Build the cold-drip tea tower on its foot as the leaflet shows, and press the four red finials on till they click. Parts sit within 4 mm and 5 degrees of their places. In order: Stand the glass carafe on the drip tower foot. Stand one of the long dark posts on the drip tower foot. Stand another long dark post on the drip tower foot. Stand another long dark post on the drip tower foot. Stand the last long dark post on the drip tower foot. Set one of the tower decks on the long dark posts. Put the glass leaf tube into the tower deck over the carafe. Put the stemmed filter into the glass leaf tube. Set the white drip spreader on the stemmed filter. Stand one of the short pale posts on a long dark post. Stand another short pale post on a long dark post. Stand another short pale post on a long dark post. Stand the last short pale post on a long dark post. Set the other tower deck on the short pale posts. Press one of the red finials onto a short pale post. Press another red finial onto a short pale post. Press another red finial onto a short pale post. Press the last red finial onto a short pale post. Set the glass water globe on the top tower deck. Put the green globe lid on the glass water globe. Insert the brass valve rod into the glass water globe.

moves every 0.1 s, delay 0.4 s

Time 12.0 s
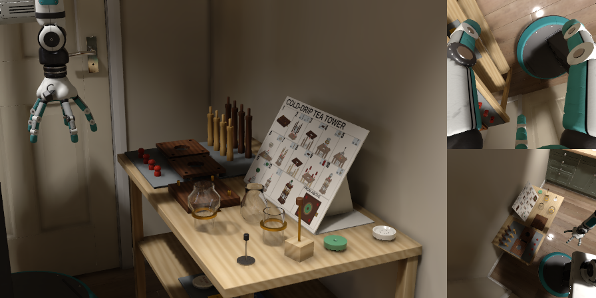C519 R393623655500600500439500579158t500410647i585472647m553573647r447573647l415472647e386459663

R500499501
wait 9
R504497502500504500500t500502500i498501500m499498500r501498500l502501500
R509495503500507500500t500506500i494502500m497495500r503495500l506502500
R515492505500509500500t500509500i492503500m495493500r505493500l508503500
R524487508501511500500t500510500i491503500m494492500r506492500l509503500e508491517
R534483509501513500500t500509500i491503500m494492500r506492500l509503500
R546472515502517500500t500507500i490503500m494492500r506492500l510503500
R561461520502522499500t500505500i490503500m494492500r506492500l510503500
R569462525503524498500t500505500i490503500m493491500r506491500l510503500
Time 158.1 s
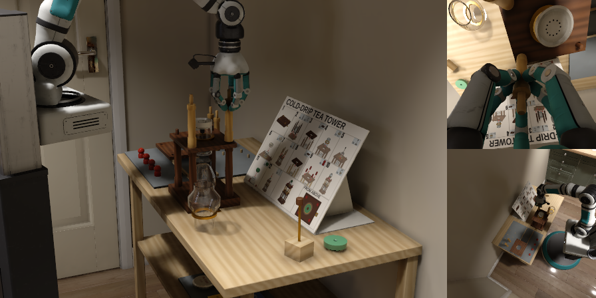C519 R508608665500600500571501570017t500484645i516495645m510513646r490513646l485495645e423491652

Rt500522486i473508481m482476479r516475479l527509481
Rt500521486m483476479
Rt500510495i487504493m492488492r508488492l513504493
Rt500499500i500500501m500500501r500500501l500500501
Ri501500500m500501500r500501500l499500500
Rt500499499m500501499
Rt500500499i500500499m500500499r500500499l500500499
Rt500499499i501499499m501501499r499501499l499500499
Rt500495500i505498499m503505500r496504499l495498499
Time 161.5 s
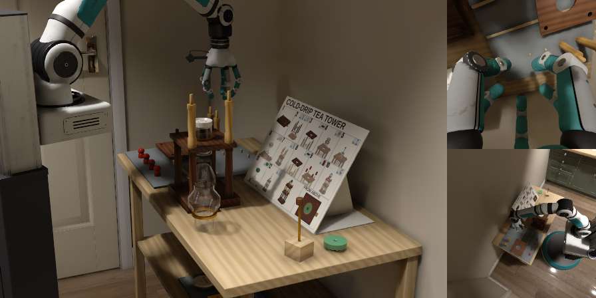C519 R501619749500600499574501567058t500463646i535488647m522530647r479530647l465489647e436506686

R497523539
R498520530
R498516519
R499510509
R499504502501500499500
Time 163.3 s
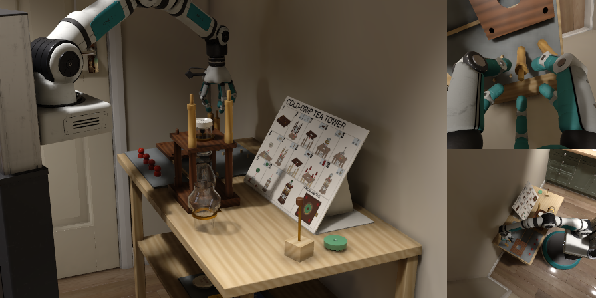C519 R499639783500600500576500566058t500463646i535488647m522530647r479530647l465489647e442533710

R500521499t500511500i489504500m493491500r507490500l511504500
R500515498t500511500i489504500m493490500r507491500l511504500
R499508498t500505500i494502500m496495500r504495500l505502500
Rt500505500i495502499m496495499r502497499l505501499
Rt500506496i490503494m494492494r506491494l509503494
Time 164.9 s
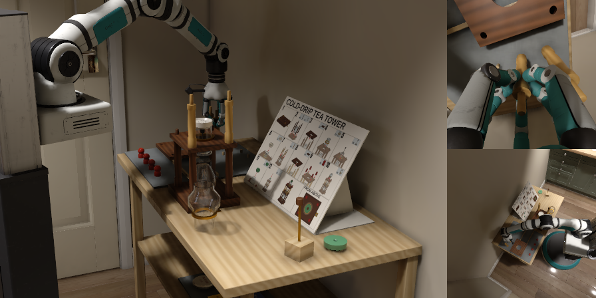C519 R498653783500600500576500566016t500484645i515495645m509513645r491513646l485496645e444540712

R490461465500497501500
R488466457499496501500
R487472453499496500500
R486477451499495500500
R486479450499494501500
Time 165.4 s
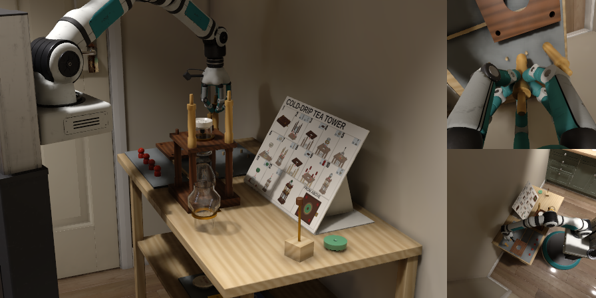C519 R497637777500600501575499567016t500484645i515495645m509513645r491513646l485496645e441526706

R486479450500494501500
R486479450500494500500
R486480450499494500500
R486480449499494501500
R486480449499493501500m480472473r521471471l533509473
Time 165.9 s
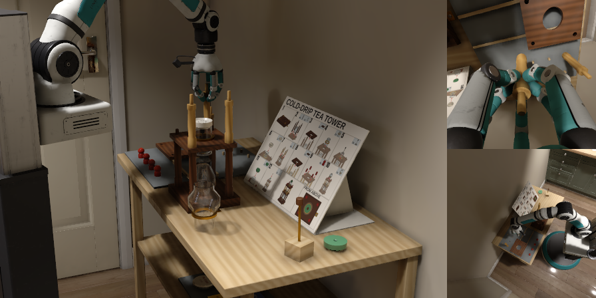C519 R489622753500600501568499573016t500484645i515495645m509513645r491513646l485496645e432505688

R486479450499493500500
R486479450499494500500
R486480449499495500500
R486481449499495501500
R487482450499495501500
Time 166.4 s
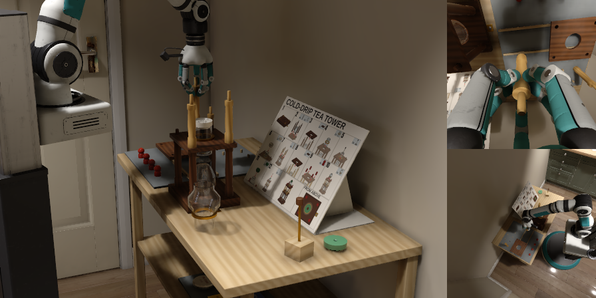C519 R482612726500600501559499581016t500484645i515495645m509513645r491513646l485496645e419492669

R487487452499496500500
R488494458499497500500
R492503470
R497509483499499500500
R499508493499499500500
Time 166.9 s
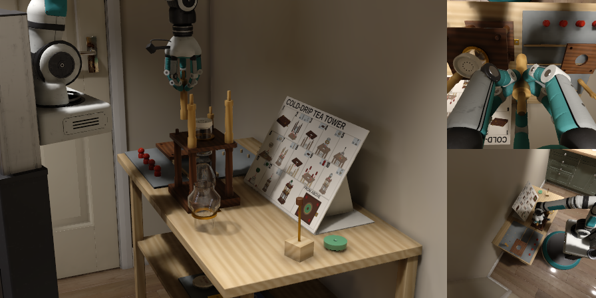C519 R474601699500600501550499586016t500484645i516495645m509513645r491513646l485496645e401486651

hold
hold
hold
hold
hold
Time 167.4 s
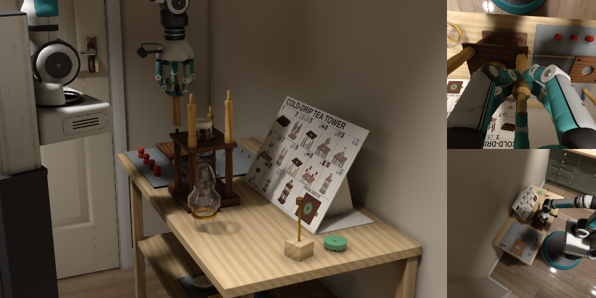C519 R470603685500600500547500588016t500484645i516495645m509513645r491513646l485496645e393486647

R501500500
hold
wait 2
R500501499
R499503498
R499505498t500525482r521470471l533508474
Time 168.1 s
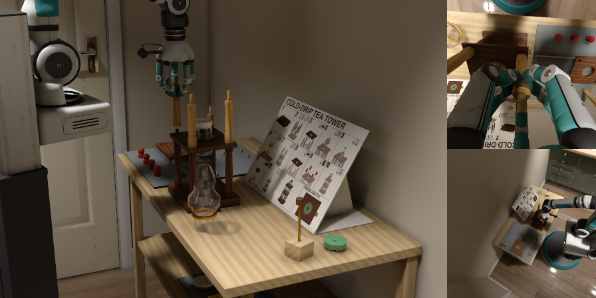C519 R470603685500600500547500588016t500484645i516495645m509513645r491513646l485496645e393485647

R500505498
R500504499
R500504499
R500504499
R500504499
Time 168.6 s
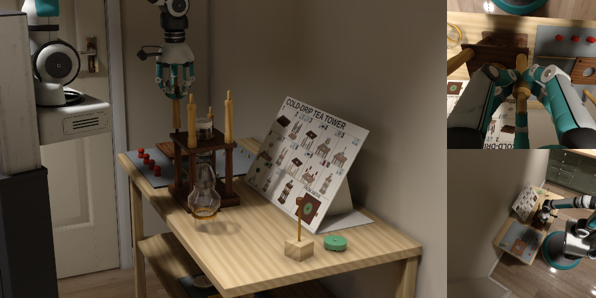C519 R470605685500600500547500588016t500484645i516495645m509513645r491513646l485495645e394485647

R500504499
R500504499
R500504499
R500504499
R500504499
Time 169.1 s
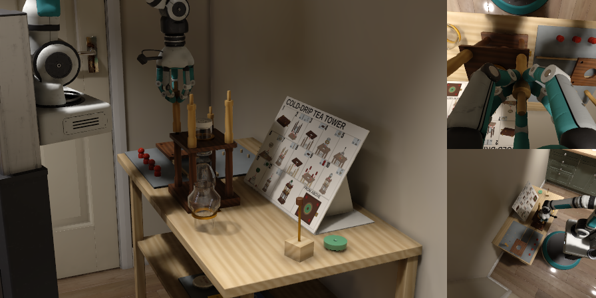C519 R470607685500600500547500588016t500484645i516495645m509513645r491513646l485495645e396486648

R500503499
hold
hold
R500500499
hold
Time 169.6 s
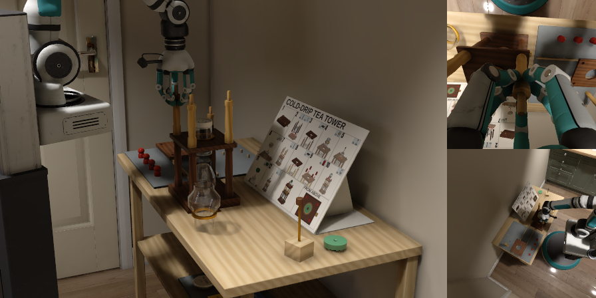C519 R470609685500600500547500588016t500484645i515495645m509513645r491513646l485495645e397486649

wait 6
Rt500521486i472508479m483477480r518475478l528507480
R500502500t500508496i488503494m493490494r507489493l512503494
Rt500499500i500500501m500499500r500499500l500500501
Ri501500500m500501500r500501500l499500500
Rt500500499m500501499
Rt500500499i500500499m500501499r500500499l500500499
R500500499m500500499l501500499
R500494499t500497500i503499499m502502500r498502499l498499499
R500485499t500491501i509497500m506507501r494508500l492497500
R500473501500499500500t500487501i512496500m508510501r492511500l487495500
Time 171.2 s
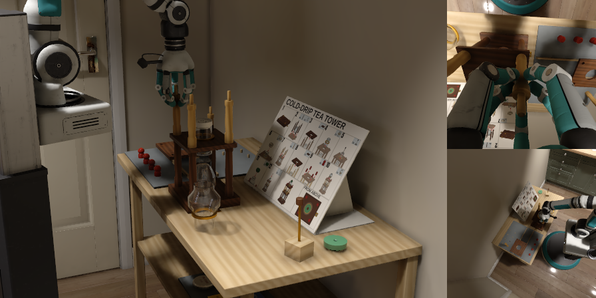C519 R470610685500600500547500588021t500481645i518494646m510515646r490515646l482495646e397486649

R501463503500498500500t500487501i513496501m508511501r492512501l487495501
R503460513500497500500t500490501i510496501m506509501r493509501l489496501
R505462526500497501500
R508478538500496501500t500498500m502503500
R510498546500495500500
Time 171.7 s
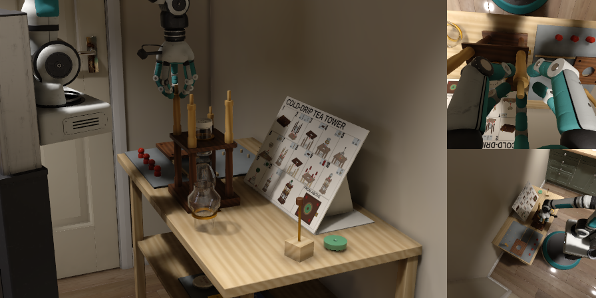C519 R470601685500600500546500589041t500470646i527491646m516522646r484522646l474492645e393486647

R510513549500494500500i501500500
R510520548501494500500
R510523547501493500500
R510523546501493500500
R510523546501493500500
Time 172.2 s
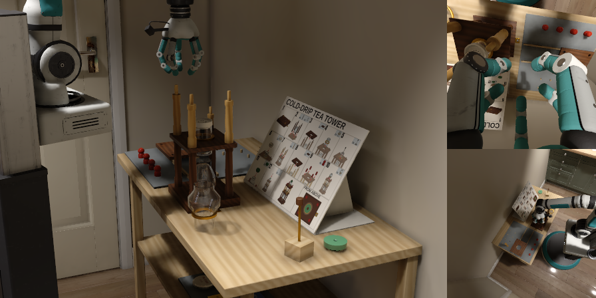C519 R474590704500600499539501592057t500463647i535488647m521529647r478529647l465489646e397486649

R509524546501492500500
R509524546501492500500
R509523545501492500500
R510523545501492500500
R510523546502492499500
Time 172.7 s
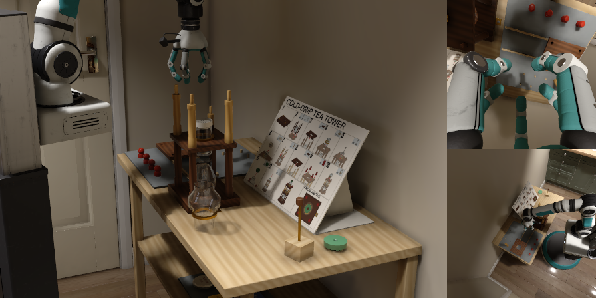C519 R479602730499600499527501596058t500463646i535488647m521530646r478530647l465488646e414490666

R509523546502493499500
R509522545501493500500
R510523545501493500500
R510523545501494500500
R509523545501495499500
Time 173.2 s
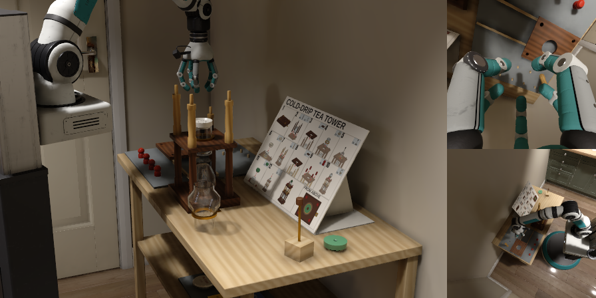C519 R484615756500600499512501599058t500463646i535488647m521530646r478530647l465488646e427501686

R509523545501495499500
R509523541501495500500
R508523535501496500500
R506520525
R503515515501499499500
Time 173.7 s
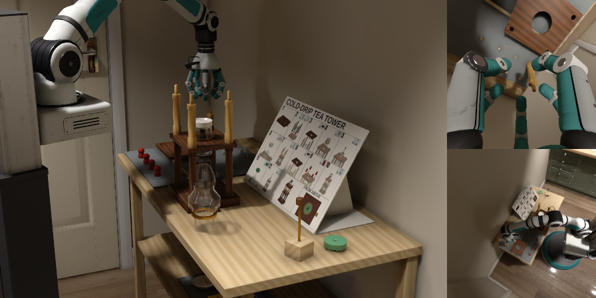C519 R489628782499600499500501600058t500463646i535488647m521530646r478530647l465488646e435521705

R501508506
hold
R501499498501500500500
hold
Rt500501500i499501500m500499500r501499500l501500500
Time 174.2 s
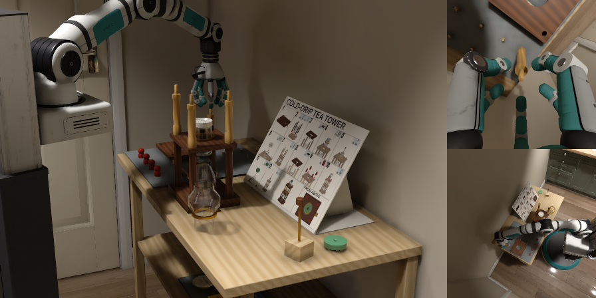C519 R492639797500600499495501600058t500463646i535488647m521530646r478530647l465488646e440542716

R500506499t500504500i496502500m498497500r503497500l504501500
R500514498501500500500t500508500i492503500m495494500r505494500l507503500
R500521498t500510500i490503500m494492500r506492500l510503500
R500524497t500511500i489503500m493491500r507491500l511504500
R500522498t500511500i489503500m493490500r507490500l511504500
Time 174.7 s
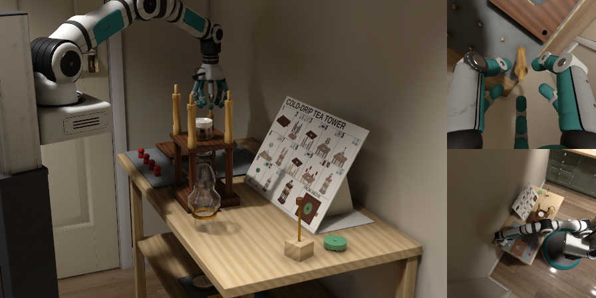C519 R493640797500600500495500600057t500464646i535489647m521529646r478529647l465489646e440543717

R500517498t500510500i489503500m493491500r507491500l511504500
R500508499t500507497i490503495m494492495r506491495l510503495
R500502499t500501500i498501500m499499500r501499500l501500500
Rt500505498i493503497m496494497r504494497l506502497
Rt500516492i479507488m487482488r513482488l521507488
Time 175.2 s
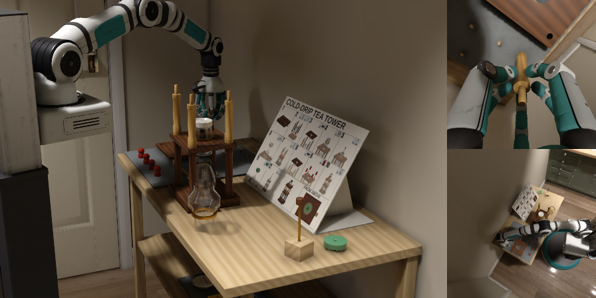C519 R493652797499600500495500600027t500480647i521493647m513518647r487518647l479493647e441548718

Rt500526483i466511473m479471473r521471473l534511474
Rt500526482i465511472m479470472r522471472l534511473
Rt500522485i469510476m481473476r520474476l530510477
Rt500520487i471510479m483475479r518476479l528509480
Ri472509479m484476480r517477480l526509481
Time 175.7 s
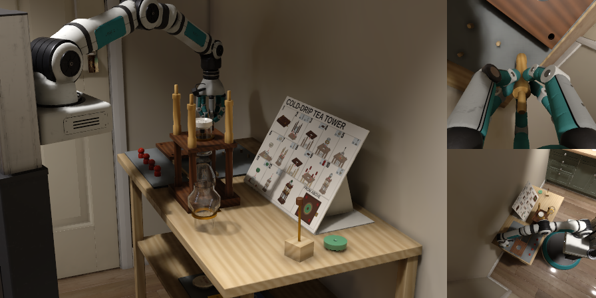C519 R493653797500600500495500600017t500484646i516495646m510514646r490513646l485495646e441550718

Rt500519488i473509481m484477481r517478481l525508482
R499498498t500518489i474509482m485477482r516478482l525508483
Rl524508483
Ri475509482m485478483r516479483l524508484
R500498498t500517489m486478483l523508484
hold
Ri476508483l523508485
R500496499
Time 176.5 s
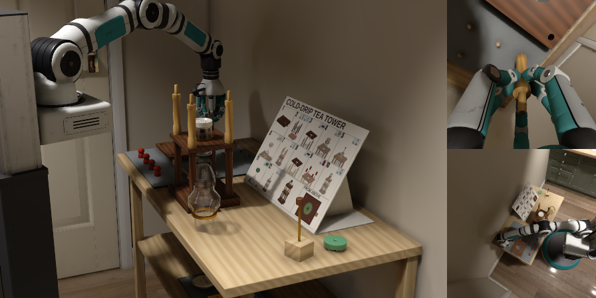C519 R493653797500600500495500600017t500484646i515495646m509514646r490513646l485495645e441550718

R500488499
R500478496
R500467491500501500500
R500460483500502500500
R500459471500504500500
